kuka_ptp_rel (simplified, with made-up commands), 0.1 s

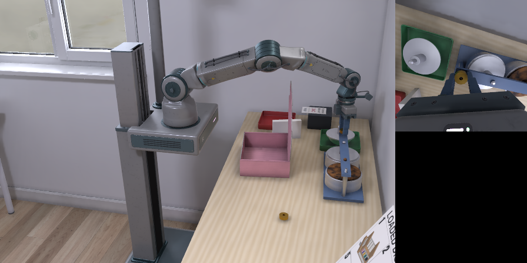R joints 4 65 35 59 -36 65 -171, 717 144 134, 1 0 -100, 35 -94 0, 29. Torso joints 597. Base. Camera 634 -1629 958, -27 86 -43, 96 27 -5

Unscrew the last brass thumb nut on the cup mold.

PTP_REL {A1 -0.36, A2 -0.26, A3 -0.84, A4 0.07, A5 0.82, A6 -0.23, A7 4.19}
GRIP(39.8)
